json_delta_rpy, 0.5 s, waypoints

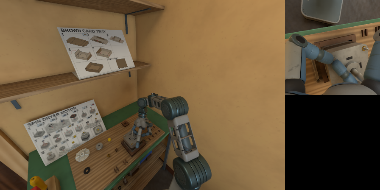R 468 -40 99, -34 22 -91, 54 84 0, 3, tips 0 -11 128, 124 0 138, 0 11 128, -124 0 138. Base. Camera 24 128 729, 80 -33 -50, -38 -93 0

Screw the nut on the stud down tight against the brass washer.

{"arm": {"position": {"x": 3.9, "y": 3.3, "z": -0.4}, "rotation": {"roll": -0.2, "pitch": 0.0, "yaw": -49.1}, "grip": 0.00, "thumb": {"thumb_x": 0.0, "thumb_y": 6.0, "thumb_z": -5.9}, "index": {"index_x": -7.3, "index_y": 0.0, "index_z": 6.2}, "middle": {"middle_x": 0.0, "middle_y": -8.2, "middle_z": -7.6}, "ring": {"ring_x": 7.6, "ring_y": 0.0, "ring_z": 6.5}}, "base": {"forward": 0.1, "left": 0.0, "turn_left": 0.0}}
